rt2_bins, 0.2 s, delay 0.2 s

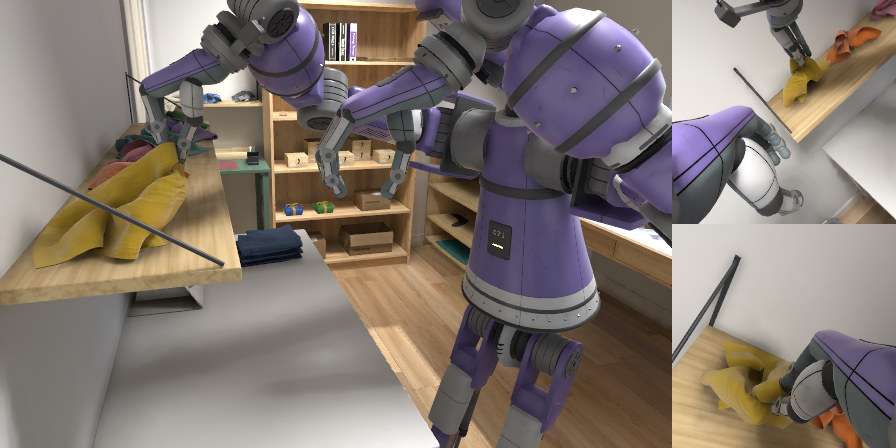R 632 -114 1334, 10 -6 -99, 83 -54 12, 0, tips 14 36 125, 21 49 125, 3 45 125, -13 47 122. L 488 116 1320, 9 -5 -99, -84 53 -10, 40, tips 15 -19 124, 21 -74 125, 4 -74 125, -13 -75 121. Base. Camera 822 524 1460, -55 -76 -33, -81 58 2

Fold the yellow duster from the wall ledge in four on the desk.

0 115 129 139 124 122 141 255 128 128 128 128 128 128 128 128 128 128 128 128 124 135 116 125 125 123 148 128 128 128 128 128 128 128 128 128 128 128 128 128 128 128
